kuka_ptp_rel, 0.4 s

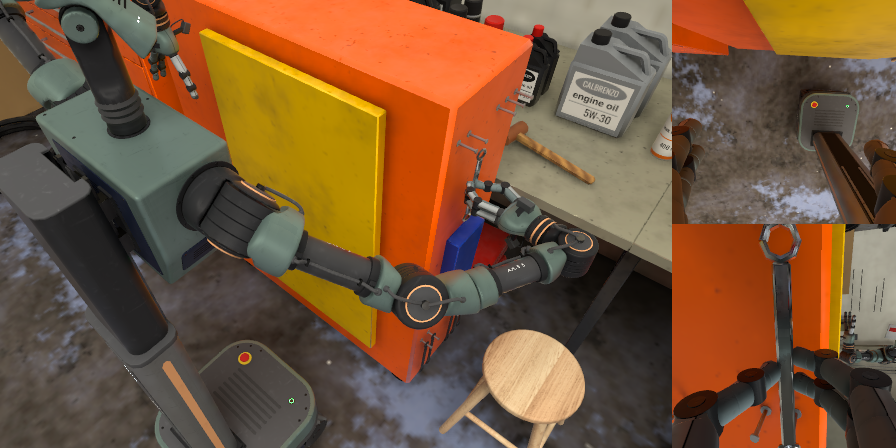R joints 36 46 48 -54 108 3, 539 -409 1121, 19 98 -2, -98 19 0, 6, tips 0 -11 144, 12 13 146, -12 13 146. L joints 13 123 134 -57 78 -54, 330 342 1187, 0 0 -100, 0 -100 0, 126, tips 0 75 145, 12 -74 147, -12 -74 147. Torso joints 745. Camera -198 -701 1844, 48 46 -74, 66 -75 -4

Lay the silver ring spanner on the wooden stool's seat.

R: PTP_REL {A1 2.72, A2 2.52, A3 -5.02, A4 -9.36, A5 -0.75, A6 -2.36}
R: GRIP(0.0)
